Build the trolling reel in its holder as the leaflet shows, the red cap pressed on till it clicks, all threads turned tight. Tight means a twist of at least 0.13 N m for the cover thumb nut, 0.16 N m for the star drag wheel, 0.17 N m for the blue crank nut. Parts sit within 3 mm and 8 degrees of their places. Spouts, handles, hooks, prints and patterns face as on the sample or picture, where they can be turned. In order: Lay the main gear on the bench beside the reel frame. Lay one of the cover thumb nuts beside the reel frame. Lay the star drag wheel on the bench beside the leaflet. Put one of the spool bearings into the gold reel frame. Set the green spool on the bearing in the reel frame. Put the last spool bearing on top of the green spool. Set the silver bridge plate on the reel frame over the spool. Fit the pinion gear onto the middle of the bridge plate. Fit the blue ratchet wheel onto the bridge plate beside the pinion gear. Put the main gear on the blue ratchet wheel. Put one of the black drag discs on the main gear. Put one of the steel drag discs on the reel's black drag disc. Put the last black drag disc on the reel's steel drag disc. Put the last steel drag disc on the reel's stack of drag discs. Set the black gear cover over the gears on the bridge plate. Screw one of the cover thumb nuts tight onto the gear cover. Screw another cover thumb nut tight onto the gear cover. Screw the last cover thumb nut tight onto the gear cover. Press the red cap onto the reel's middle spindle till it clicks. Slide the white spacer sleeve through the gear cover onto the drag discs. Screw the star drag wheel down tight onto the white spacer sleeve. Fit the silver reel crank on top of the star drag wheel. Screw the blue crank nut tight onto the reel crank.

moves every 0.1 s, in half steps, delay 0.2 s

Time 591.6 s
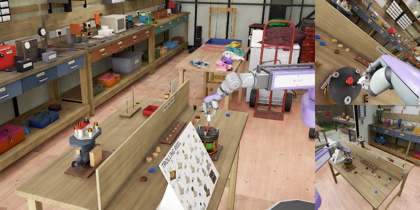C521 R569678667501600501414500551008t515535621i524559622m506559622r492529565l483531557e620626662

R502546504
R503530502
R503514502
hold
hold
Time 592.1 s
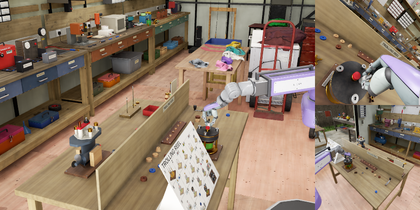C521 R570689667500600501414500551008t515535622i524558622m506558622r492529565l483531557e620636662

R501496503
R501490503
R501490503
hold
hold
Rm499494498r500500498
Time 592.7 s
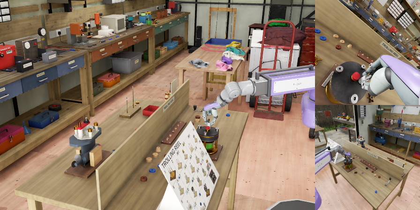C521 R570688668501600500414500551008t515535622i524558622m506558622r492529565l483531557e620636662

hold
R501502503
R498510503
R495512504
hold
